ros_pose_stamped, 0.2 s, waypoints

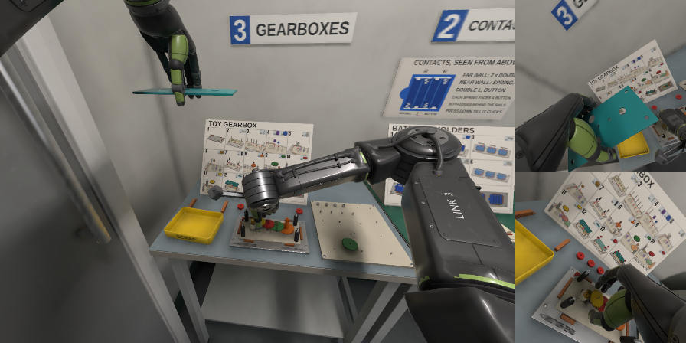R 472 -222 42, 2 -4 -100, 85 -52 4, 40, tips 15 19 124, 24 74 126, 6 74 125, -10 40 66, -22 39 60. L 525 -85 394, -1 0 -100, -90 43 1, 76, tips 15 -2 125, 21 -94 126, 4 -93 125, -13 -93 121, -27 -95 107. Base. Camera 104 -40 445, 79 -37 -50, -42 -91 0
right_pose: {position: {x: 0.4717, y: -0.2221, z: 0.0417}, orientation: {x: 0.872, y: 0.489, z: -0.001, w: 0.025}}
right_gripper: {position: 0.0403}
right_thumb: {thumb_x: 0.0153, thumb_y: 0.0189, thumb_z: 0.1244}
right_index: {index_x: 0.0239, index_y: 0.0744, index_z: 0.1257}
right_middle: {middle_x: 0.0062, middle_y: 0.0741, middle_z: 0.1252}
right_ring: {ring_x: -0.0099, ring_y: 0.0400, ring_z: 0.0657}
right_little: {little_x: -0.0216, little_y: 0.0393, little_z: 0.0596}
left_pose: {position: {x: 0.5245, y: -0.0847, z: 0.3944}, orientation: {x: 0.535, y: -0.845, z: -0.002, w: 0.003}}
left_gripper: {position: 0.0763}
left_thumb: {thumb_x: 0.0148, thumb_y: -0.0022, thumb_z: 0.1251}
left_index: {index_x: 0.0205, index_y: -0.0943, index_z: 0.1260}
left_middle: {middle_x: 0.0041, middle_y: -0.0928, middle_z: 0.1254}
left_ring: {ring_x: -0.0126, ring_y: -0.0933, ring_z: 0.1214}
left_little: {little_x: -0.0273, little_y: -0.0946, little_z: 0.1069}
base: {forward: 0.0000, left: 0.0000, turn_left: 0.000}

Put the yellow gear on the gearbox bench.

right_pose: {position: {x: 0.4707, y: -0.2200, z: 0.0414}, orientation: {x: 0.872, y: 0.489, z: -0.001, w: 0.025}}
right_gripper: {position: 0.0217}
right_thumb: {thumb_x: 0.0153, thumb_y: 0.0299, thumb_z: 0.1244}
right_index: {index_x: 0.0239, index_y: 0.0684, index_z: 0.1257}
right_middle: {middle_x: 0.0063, middle_y: 0.0641, middle_z: 0.1252}
right_ring: {ring_x: -0.0099, ring_y: 0.0399, ring_z: 0.0657}
right_little: {little_x: -0.0214, little_y: 0.0394, little_z: 0.0597}
left_pose: {position: {x: 0.5245, y: -0.0846, z: 0.3945}, orientation: {x: 0.535, y: -0.845, z: -0.002, w: 0.004}}
left_gripper: {position: 0.0616}
left_thumb: {thumb_x: 0.0150, thumb_y: -0.0158, thumb_z: 0.1258}
left_index: {index_x: 0.0206, index_y: -0.0862, index_z: 0.1270}
left_middle: {middle_x: 0.0040, middle_y: -0.0931, middle_z: 0.1254}
left_ring: {ring_x: -0.0124, ring_y: -0.0905, ring_z: 0.1216}
left_little: {little_x: -0.0283, little_y: -0.0936, little_z: 0.1079}
base: {forward: 0.0001, left: 0.0000, turn_left: 0.000}
